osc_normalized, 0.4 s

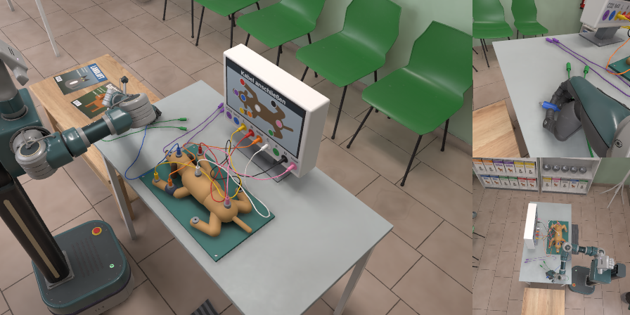R 529 152 -4, 29 36 -89, 78 -63 1, 1, tips 18 34 105, 19 57 107, 6 44 69, -10 40 61, -21 40 55. Base. Camera 146 -1198 1209, 35 58 -74, 86 -51 0

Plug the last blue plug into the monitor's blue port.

[0.007, -0.007, 0.098, 0.000, 0.000, 0.000, 0.99, 0.001, -0.003, 0.000, 0.000, 0.000, 0.000, 0.000, 0.000, -0.018, 0.001, 0.005, -0.016, -0.002, 0.007, -0.015, 0.000, 0.000, 0.000]
